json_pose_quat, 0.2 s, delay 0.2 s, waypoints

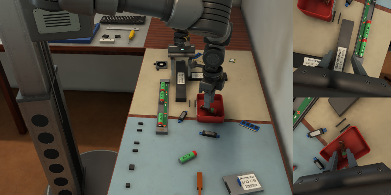R 517 -109 51, 0 0 -100, 61 79 0, 28. L 447 92 60, -6 -30 -95, -98 18 0, 58. Base. Camera 225 -989 779, 5 79 -61, 99 -10 -4
{"right": {"position": [0.517, -0.109, 0.051], "rotation": [0.001, 0.320, 0.947, -0.001], "gripper": 0.028}, "left": {"position": [0.447, 0.092, 0.060], "rotation": [0.120, 0.631, -0.760, 0.099], "gripper": 0.058}, "base": [0.000, 0.000, 0.000]}

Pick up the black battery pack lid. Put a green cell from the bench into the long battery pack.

{"right": {"position": [0.480, -0.176, 0.071], "rotation": [-0.002, 0.158, 0.987, -0.001], "gripper": 0.031}, "left": {"position": [0.447, 0.091, 0.060]}, "base": [0.001, 0.000, 0.001]}
